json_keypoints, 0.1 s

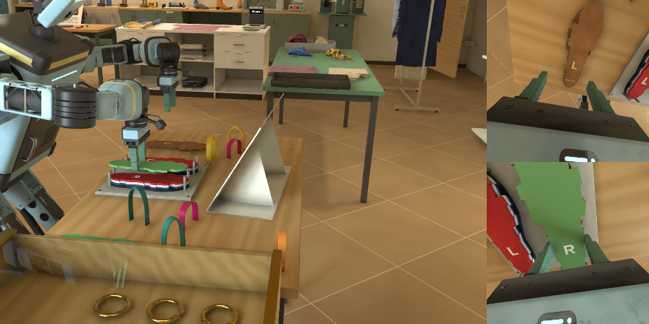R 415 -75 84, 0 0 -100, -2 -100 0, 59. L 404 348 159, -1 -1 -100, 1 -100 1, 76. Base. Camera 902 -1458 636, -11 93 -35, 99 12 2
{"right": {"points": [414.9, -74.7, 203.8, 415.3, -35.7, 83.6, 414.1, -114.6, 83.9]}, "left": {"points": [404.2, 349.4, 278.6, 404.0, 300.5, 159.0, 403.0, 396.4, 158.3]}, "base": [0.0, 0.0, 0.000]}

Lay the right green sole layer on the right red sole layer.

{"right": {"points": [414.9, -76.2, 203.3, 415.1, -44.3, 83.1, 414.4, -109.0, 83.4]}, "base": [0.1, 0.0, 0.000]}
